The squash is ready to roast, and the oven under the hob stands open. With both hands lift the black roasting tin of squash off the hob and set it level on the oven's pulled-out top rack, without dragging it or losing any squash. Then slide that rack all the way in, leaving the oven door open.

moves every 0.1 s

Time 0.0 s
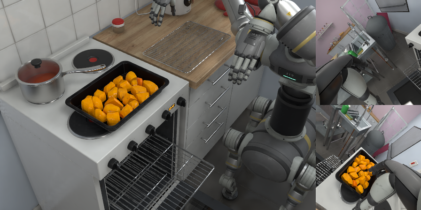C542 R507659546500600500440500420081t513490603i518589604m503590605r489590602l476588586e568649616 L558647447500600500560500580081t513510603i518411604m503410605r489410602l476412586e628643425

hold
R501497501e488512504 L501497501
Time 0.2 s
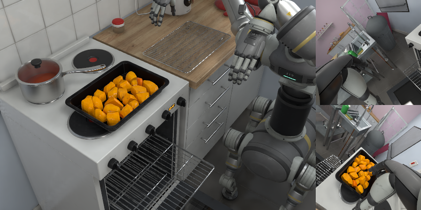C542 R507659546500600501440500420081t513490603i518589604m503590605r489590602l476588586e568649616 L558647447500600500560500580081t513510603i518411604m503411605r489410602l476412586e628643425

R502493502e473524507 L502492502e502494504
R500493501e470523505 L500491502e502494505
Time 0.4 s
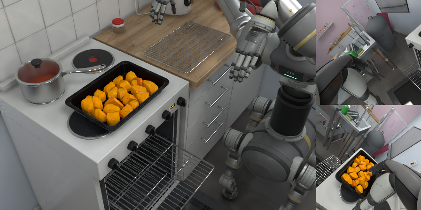C542 R507657547500600500440500420081t513490603i518589604m503590605r489590602l476588586e562654618 L558644448500600500560500580081t513510603i518411604m503410605r489410602l476412586e628642426

R498497499e476516500 L498498499e500499502
Re487509498
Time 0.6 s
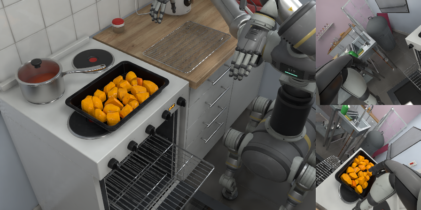C542 R507657546500600500440500420081t513490603i518589604m503590605r489590602l476588586e557657618 L558644447500600500560500580081t513510603i518411604m503410605r489410602l476412586e629641427

R499501497
hold
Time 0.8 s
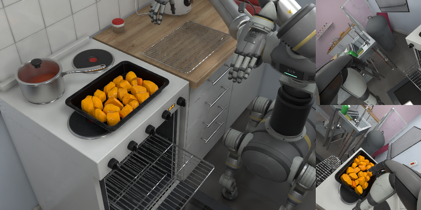C542 R506657546500600500440500420081t513490603i518589604m503590605r489590602l476588586e556658617 L557645446500600500560500580081t513510603i518411604m503410605r489410602l476412586e628642426

L501498502
hold
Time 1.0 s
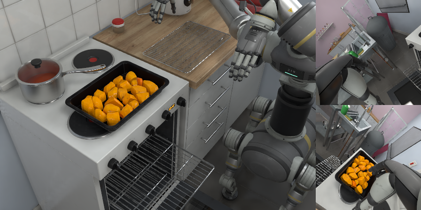C542 R507657546500600500440500420081t513490603i518589604m503590605r489590602l476588586e556658618 L558644447500600500560500580081t513510603i518411604m503410605r489410602l476412586e628641426

R498502499
R494503500499500499500
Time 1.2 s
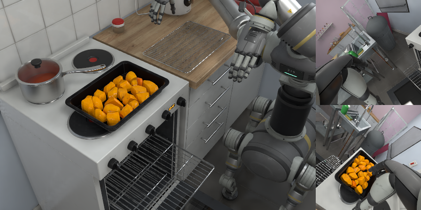C542 R506657546500600500440500420081t513490603i518589604m503590605r489590602l476588586e556658617 L557645447500600500560500580081t513510603i518411604m503410605r489410602l476412586e628641426

R490505502497501498500e493510500
R484509502495501498500e489515499
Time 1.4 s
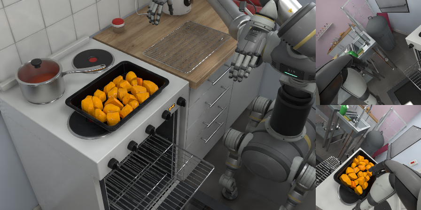C542 R503659546502600497439499421081t513490603i518589604m503590605r489590602l476588586e554660617 L558645447500600500560500580081t513510603i518411604m503411605r489410602l476412586e628641426

R478513500494501497500e486518498
R474517498494501497500e482521495
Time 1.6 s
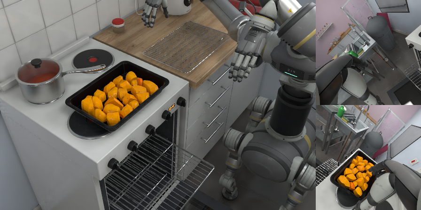C542 R498662546504600492438497421081t513490603i518589604m503590605r489590602l476588586e551664617 L558645447500600500560500580081t513510603i518411604m503410605r489410602l476412586e628641426

R471520495494501496500e479523492
R467523490494500496500e476523489
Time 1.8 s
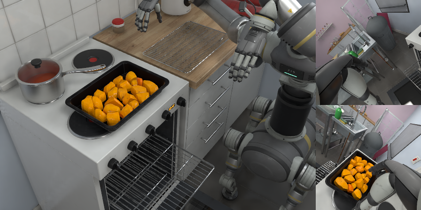C542 R491667544508599487438495422081t513490603i518589604m503590605r489590602l476588586e547669615 L558645447500600500560500580081t513510603i518411604m503410605r489410602l476412586e628642426

R465526485495500496500e473523485
R465527480496500497500e473521482
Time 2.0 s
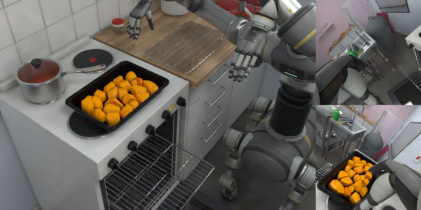C542 R484673541511598484438494422081t513490603i518589604m503590605r489590602l476588586e540674612 L558645447500600500560500580081t513510603i518411604m503411605r489410602l476412586e628641426

R466527474498499497500e472517478
R467525469500498498500e471513474
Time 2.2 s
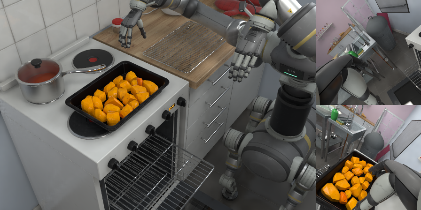C542 R476679534513598483439494421081t513490603i518589604m503590605r489590602l476588586e534678607 L557645447500600500560500580081t513510603i518411604m503411605r489410602l476412586e628641426

R469522467502498500500e470508471
R471519465504499502500e473502470
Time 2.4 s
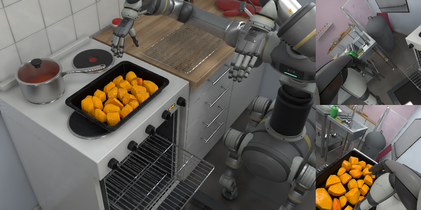C542 R469683527513598485440496420081t513490603i518589604m503590605r489590602l476588586e528680600 L557645447500600500560500580081t513510603i518411604m503410605r489410602l476412586e628641426

R474514465505499503500
R476510467507499504500
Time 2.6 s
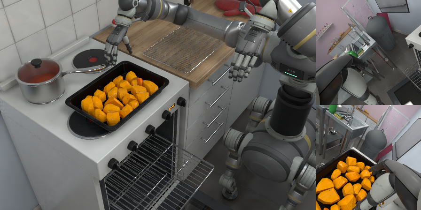C542 R464686519511599490441498419081t513490603i518589604m503590605r489590602l476588586e522679593 L558645447500600500560500580081t513510603i518411604m503410605r489410602l476412586e628641426

R478505470507499506500e481492471
R480500475507500507500e487485475 Le501499500
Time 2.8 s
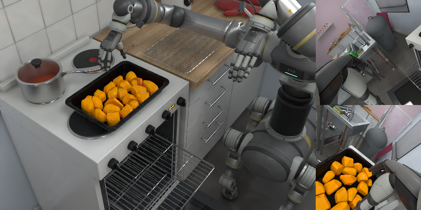C542 R459687513507600495441500419081t513490603i518589604m503590605r489590602l476588586e518678586 L557645447500600500560500580081t513510603i518411604m503410605r489410602l476412586e628641426

R483495480508500508500e489481479
R484493484508501508500e493483482
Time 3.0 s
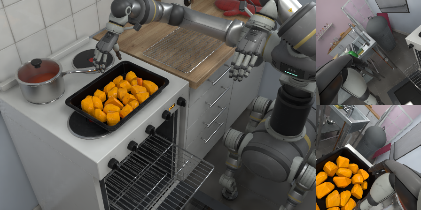C542 R455686509501600501441501419081t513490603i518589604m503590605r489590602l476588586e516673581 L558645447500600500560500580081t513510603i518411604m503411605r489410602l476412586e628641426

R485494488507501507500e494485484
R489492492505501506500e497488488
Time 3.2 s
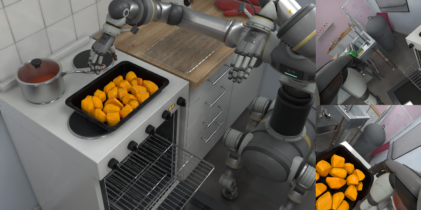C542 R451684506496600506440502420081t513490603i518589604m503590605r489590602l476588586e515670577 L557645447500600500560500580081t513510603i518411604m503410605r489410602l476412586e628642426

R493492496504501504500e498490491
R496496497503501503500e499493495
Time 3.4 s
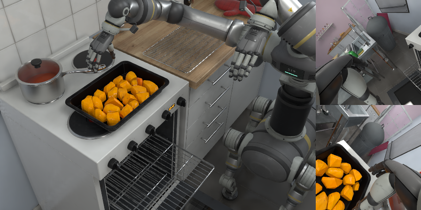C542 R450682506493599509440503420081t513490603i518589604m503590605r489590602l476588586e514668575 L558644447500600500560500580081t513510603i518411604m503410605r489410602l476412586e628641427

R497499498
hold
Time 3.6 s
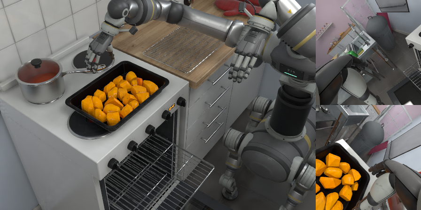C542 R449683505492599510439503421081t513490603i518589604m503590605r489590602l476588586e514667575 L557645447500600500560500580081t513510603i518411604m503410605r489410602l476412586e628642426

hold
hold
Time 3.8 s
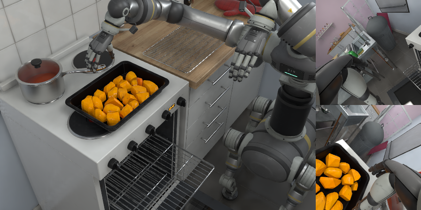C542 R450682506492599509439503421081t513490603i518589604m503590605r489590602l476588586e514667575 L558644447500600500560500580081t513510603i518411604m503410605r489410602l476412586e628641426

hold
hold
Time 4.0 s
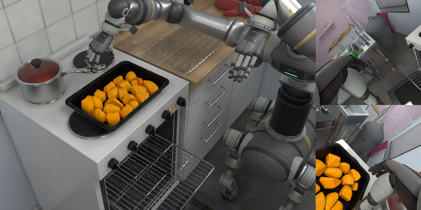C542 R450682505492599510439503420081t513490603i518589604m503590605r489590602l476588586e514667575 L557645447500600500560500580081t513510603i518411604m503410605r489410602l476412586e628642426

R498502498501500501500t500502501i500498501m500498500r500498500l500499501 L497505506500504502500t500499501i500502501m500502500r500502500l500501501e504499498
R496503496503500502500t500505501i500495501m500495500r500495500l500496502 L493510512499508505500t500495501i500505501m500505500r500505500l500504502e508498496
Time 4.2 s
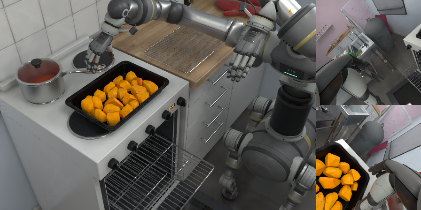C542 R449683505491599511439503421081t513491604i518588605m503589605r489589602l476587586e514667574 L556646449498600500564502577081t513509604i518412605m503411605r489411602l476413586e629641426

R494504494504500504500t500508501i500492501m500492500r500492500l500494503 L490516515499511507500t500492501i500508501m500508500r500508500l500506503e510498495
R492506492505500505500t500510500i500490500m500490500r500490500l500493504e496501490 L488519518499513508500t500490501i500510500m500510500r500510500l500507504e507504493
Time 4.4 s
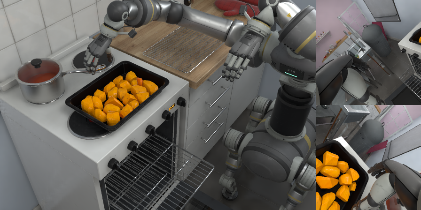C542 R447684504488598514439504421074t513496604i518582606m503583605r490583602l476583588e514666573 L554650452492600499570506571074t513504604i518418606m503417605r490416602l477417588e631641425

R492506491505500504500t500511500i500490500m500489500r500489500e496502488 L487520522499514509500t500489500i500510500m500511500r500511500e501512492
R491507491505500504500t500511500i500490500m500489500r500489500l501494503e496502488 L486522521499515509500t500489500i500510500m500511500r500511500l500506503
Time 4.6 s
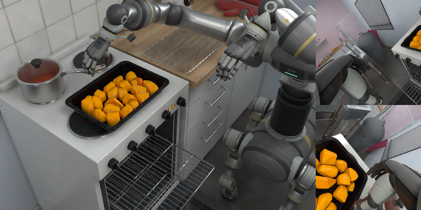C542 R445685502485597518439505421061t513503604i518576605m503577605r490576602l476580590e512667570 L550655457485599499577512562061t513497605i518424605m503423605r490423602l477421590e631643423

R491506491505500505500t500511500i500490500m500489500r500489500l501493502 L486521521499515510500t500489500i500510500m500511500r500511500l500507502
R491506492505500505500t500511500i500489500m500489500r500489500l500490502 L486521521500515510500t500489500i500511500m500512500r500511500l500509501
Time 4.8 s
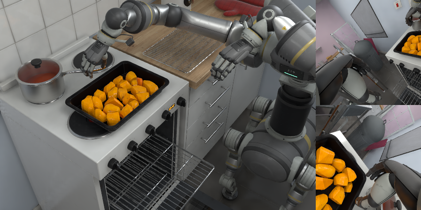C542 R443686500481596522439506421048t513509604i518569605m503570605r490570602l477574592e512667567 L547659462478597501583519553048t513491605i518431605m503430605r490430602l477425592e630648421

R491505492505500505500t500504500i500498500m500499500r500495500l500491500 L486521522499515509500t500490500i500504500m500502500r500505500l500508500
R492506491505500505500t501516498i500492499m500496499r500495500l499493499 L487521522499515509500t500501500m500501500r500501500l500501500
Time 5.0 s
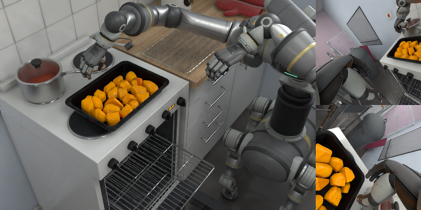C542 R441688498478594525439507421042t513513604i518566605m503568605r490566602l477567593e511666565 L544664467471596503587525543039t513485605i518434605m503433605r490434602l477431592e628653420

R492506491505500505500t500499500i500498500m500498500r500498500l500504498 L486521521499515510500t500501500i500502500m500502500r500502500l500501500
R491506491506500505500t500502500i500496500m500495500r500497500l500503499 L486522520499514510500t500497500m500502500l500504500e495522495
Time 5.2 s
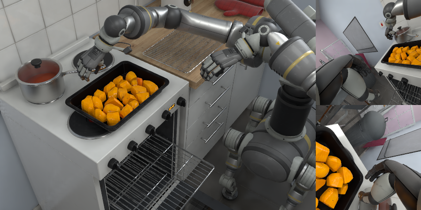C542 R439689496474592529438508422034t513518604i518563605m503565605r490564602l477569592e511666562 L540669472464593505589532532041t513488605i518435605m503434605r490434602l477430592e627658419

R491506492506500504500t500503500i500497500m500499500l500499500 L486522521499514509500t501481496i500510498m500505499
R492506492505500504500t501519496i500491498m500497499l500495500 L486522521499515509500t500499500i500501500m500501500l500501500
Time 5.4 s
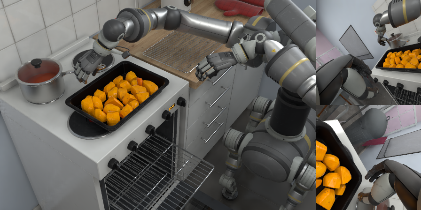C542 R437690495471590533438509422031t513519604i518561605m503564605r490563602l477568592e510666559 L537673477459591509590538522027t513478603i518440605m503436605r490436602l477434592e625663418

R491506492505500505500t500501500i500499500m500499500l500498500 L486522520499515509500t500503500i500499500m500501500l500501500
R491507491505500505500t499494501i500503501l500498500 L486522520499515509500
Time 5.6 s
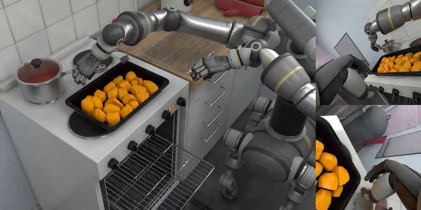C542 R435691493468587537438510422023t513525603i518558605m503563605r490563602l477566592e510666556 L534678481454588513589545511033t513483604i518437605m503436605r490436602l477434592e624669418

R491507491505500505500t499489502i500505501 L486522521499515510500
R492506491505500505500 L486521521499515510500t500501500
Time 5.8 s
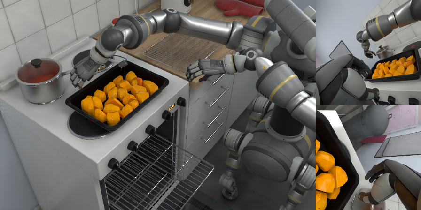C542 R433693491465585540437510423032t512518604i518562605m503563605r490563602l477565592e509666553 L530683486449584518586552500035t513485604i518437605m503436605r490436602l477434592e622676418

R492506492505500505500 L486522520499515509500e494526504
R491506492505500505500 L485522520499515509500e494524505
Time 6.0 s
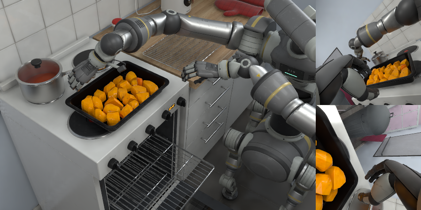C542 R431694489462582543437511423033t512517605i518562605m503563605r490563602l477565592e509666550 L527688491446581523581557490036t513485604i518437605m503436605r490436602l477434592e620681419

R491506491505500505500 L485522521500515509500e493525506
R492507491506500504500 L485522520500514509500e492524507
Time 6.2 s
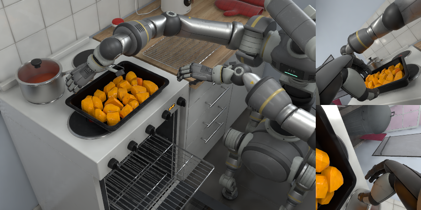C542 R429696487459578547436512424033t512517605i518562605m503563605r490563602l477565592e509666547 L523693496443577529576563481036t513485604i518437605m503436605r490436602l477434592e619687420

R491507491505500504500 L485522520499514510500
R491505492505500505500 L486521520499515510500
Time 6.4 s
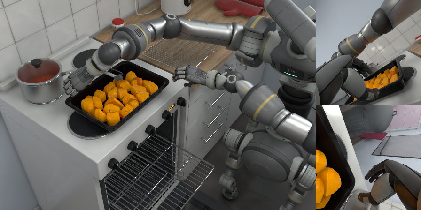C542 R427697485456575550436513424033t512517605i518562605m503563605r490563602l477565592e509666543 L520697500441573535568568472036t513485604i518437605m503436605r490436602l477434592e617692422

R492505493505500505500 L487520519499514508500
R493506493504500504500 L488518516499512507500
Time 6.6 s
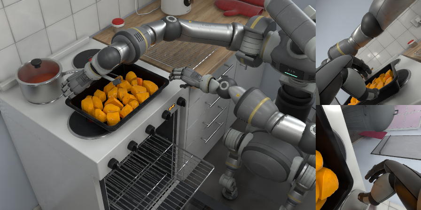C542 R425698484454572552436514425033t512517605i518562605m503563605r490563602l477565592e509667540 L517701505441570540560571465036t513485604i518437605m503436605r490436602l477434592e614694424

R494505495503500503500 L490514513500509506500
R496503496502500502500 L494509509500506504500
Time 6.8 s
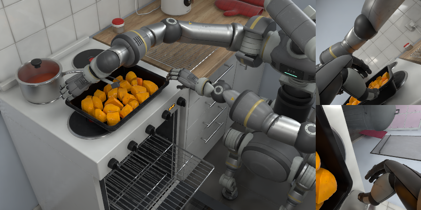C542 R424699483452570554435514425033t512517605i518562605m503563605r490563602l477565592e509667537 L515704507441567544555574461036t513485604i518437605m503436605r490436602l477434592e612695426

L497504504500503502500
L499501501500501501500
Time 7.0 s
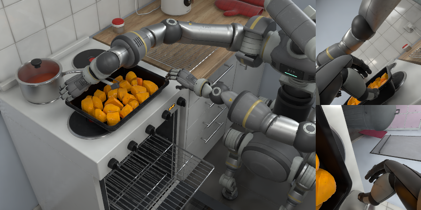C542 R424699483452569554435514425033t512517605i518562605m503563605r490563602l477565592e509667536 L515705508440567545553575460036t513485604i518437605m503436605r490436602l477434592e612695427

hold
hold
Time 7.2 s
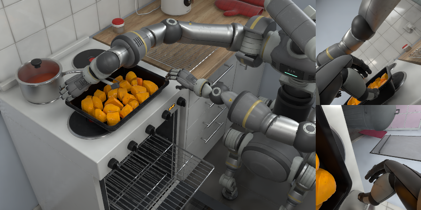C542 R424699483452569554435514425033t512517605i518562605m503563605r490563602l477565592e509667536 L515705508440567545553575460036t513485604i518437605m503436605r490436602l477434592e612695427

R496511502501500500500 L495506503
R492521504 L490512506500500499500
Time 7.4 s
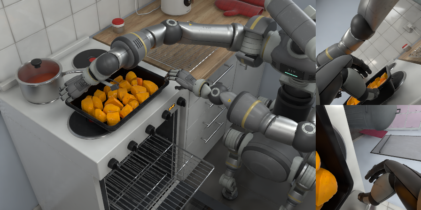C542 R423702483452569555435514425033t512517605i518562605m503563605r490563602l477565592e509668536 L513707509441567545553575460036t513485604i518437605m503436605r490436602l477434592e611696428

R490525505 L487516508
R491522505 L488515507
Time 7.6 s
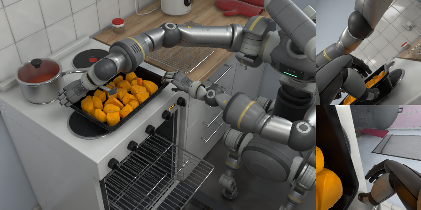C542 R420708484452569555435515425033t512517605i518562605m503563605r490563602l477565592e509671535 L510710511441567545554574460036t513485604i518437605m503436605r490436602l477434592e609698431

R495518504 L492513507
R498515503 L494510505
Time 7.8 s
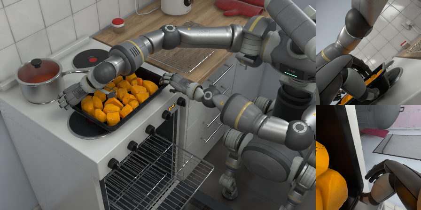C542 R419711485452569555435514425033t512517605i518562605m503563605r490563602l477565592e509673535 L509713512441567545554574460036t513485604i518437605m503436605r490436602l477434592e607700433

R499513502 L494510504
R500512502 L494510504
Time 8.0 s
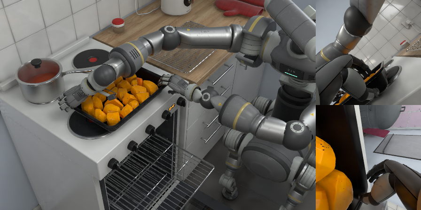C542 R419714485452569555435514425033t512517605i518562605m503563605r490563602l477565592e508674535 L507715513441567545554574460036t513485604i518437605m503436605r490436602l477434592e606701434

R500512502 L494510504
R500512502 L494510505
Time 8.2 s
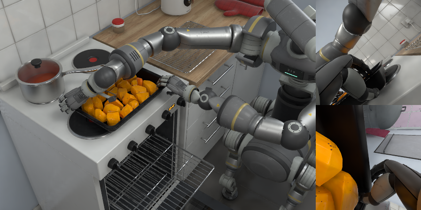C542 R419717486452569555435514425033t512517605i518562605m503563605r490563602l477565592e508675536 L506717514441567545554574460036t513485604i518437605m503436605r490436602l477434592e606702436

R500512501 L494510504
R500510501 L495509504
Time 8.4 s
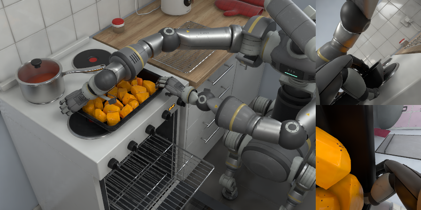C542 R419719486452569555435514425033t512517605i518562605m503563605r490563602l477565592e508677536 L505719515441567545554574460036t513485604i518437605m503436605r490436602l477434592e605704438

R500506501
Re500497500 L500501501
